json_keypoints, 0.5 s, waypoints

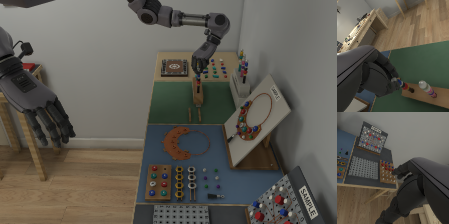R 430 -399 373, 0 0 -100, 100 0 0, 96, tips 15 -12 123, 26 105 124, 5 106 125, -16 106 122, -40 102 103. L 429 433 160, 0 0 -100, 41 91 0, 6, tips 15 -37 124, 21 -59 125, 5 -57 125, -12 -43 56, -28 -40 51. Base. Camera 942 -742 777, -42 72 -55, 87 49 -1
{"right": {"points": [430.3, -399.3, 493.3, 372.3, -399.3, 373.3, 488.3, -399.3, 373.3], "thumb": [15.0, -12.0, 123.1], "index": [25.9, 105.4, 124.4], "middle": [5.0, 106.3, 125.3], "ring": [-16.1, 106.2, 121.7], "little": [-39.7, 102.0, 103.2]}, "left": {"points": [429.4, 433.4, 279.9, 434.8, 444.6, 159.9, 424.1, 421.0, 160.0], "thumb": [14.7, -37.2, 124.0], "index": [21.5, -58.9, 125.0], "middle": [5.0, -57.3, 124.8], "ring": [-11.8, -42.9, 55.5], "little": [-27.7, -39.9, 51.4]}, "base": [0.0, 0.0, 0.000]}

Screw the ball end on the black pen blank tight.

{"left": {"points": [429.2, 433.4, 279.8, 435.4, 447.1, 159.7, 423.5, 418.4, 159.8], "thumb": [14.7, -33.4, 124.2], "index": [21.6, -62.0, 124.7], "middle": [5.0, -60.3, 124.5], "ring": [-11.6, -42.5, 55.8], "little": [-27.5, -39.9, 51.4]}}
